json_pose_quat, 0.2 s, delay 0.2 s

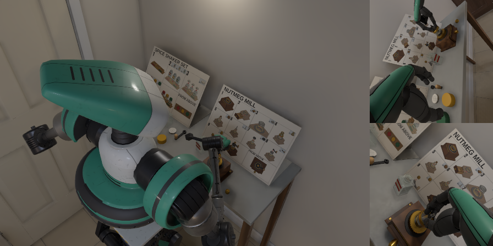R 416 -5 1012, 6 1 -100, 93 37 6, 6, tips 15 36 124, 24 56 125, 6 58 126, -10 43 56, -22 42 51. L 311 305 1026, 29 7 -96, -59 80 -11, 62, tips 15 -8 124, 24 -86 125, 7 -86 125, -10 -40 66, -21 -39 60. Base. Camera -301 -533 2051, 51 51 -70, 70 -71 -1
{"right": {"position": [0.416, -0.005, 1.012], "rotation": [0.019, 0.560, 0.828, 0.021], "gripper": 0.006, "thumb": [0.015, 0.036, 0.124], "index": [0.024, 0.056, 0.125], "middle": [0.006, 0.058, 0.126], "ring": [-0.010, 0.043, 0.056], "little": [-0.022, 0.042, 0.051]}, "left": {"position": [0.311, 0.305, 1.026], "rotation": [0.149, -0.317, 0.937, -0.011], "gripper": 0.062, "thumb": [0.015, -0.008, 0.124], "index": [0.024, -0.086, 0.125], "middle": [0.007, -0.086, 0.125], "ring": [-0.010, -0.040, 0.066], "little": [-0.021, -0.039, 0.060]}, "base": [0.000, 0.000, 0.000]}

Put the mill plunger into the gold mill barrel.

{"right": {"position": [0.413, -0.016, 1.038], "rotation": [0.024, 0.545, 0.838, 0.025], "gripper": 0.021, "thumb": [0.015, 0.026, 0.124], "index": [0.024, 0.067, 0.125], "middle": [0.006, 0.067, 0.126], "ring": [-0.010, 0.041, 0.062], "little": [-0.021, 0.040, 0.056]}, "left": {"position": [0.262, 0.405, 1.023], "rotation": [0.146, -0.542, 0.827, 0.011], "index": [0.024, -0.085, 0.125], "little": [-0.022, -0.039, 0.060]}}
